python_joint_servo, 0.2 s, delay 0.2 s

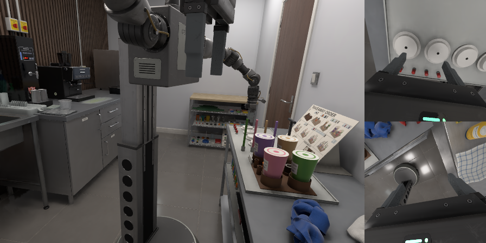R joints -9 125 11 117 -73 30 127, 371 -512 461, 0 0 -100, 0 -100 0, 110. L joints 84 75 -126 71 -47 11 -76, 379 689 109, 4 0 -100, 22 -98 1, 92. Torso joints 901. Base. Camera 462 -822 463, -37 89 -27, 92 39 5
right.servo_j([-0.155, 2.176, 0.188, 2.036, -1.273, 0.527, 2.224])
right.gripper.move(0.110)
left.servo_j([1.464, 1.304, -2.195, 1.242, -0.828, 0.186, -1.327])
left.gripper.move(0.092)
torso.move(0.901)
base.move(0.000, 0.000, 0.000)

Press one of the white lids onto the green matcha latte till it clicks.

right.servo_j([-0.154, 2.175, 0.186, 2.037, -1.274, 0.526, 2.223])
left.servo_j([1.225, 1.178, -2.152, 0.834, -0.744, 0.438, -1.424])
